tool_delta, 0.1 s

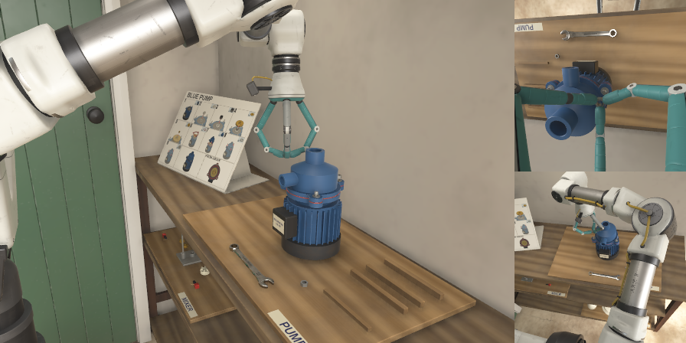R 67 270 848, 3 99 -16, 6 16 99, 9, tips 0 -12 166, 9 5 167, -9 5 167. Camera 460, 0 31 95, 100 -1 0

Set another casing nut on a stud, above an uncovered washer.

R500504519500500500491t500503499i496498498m504497498
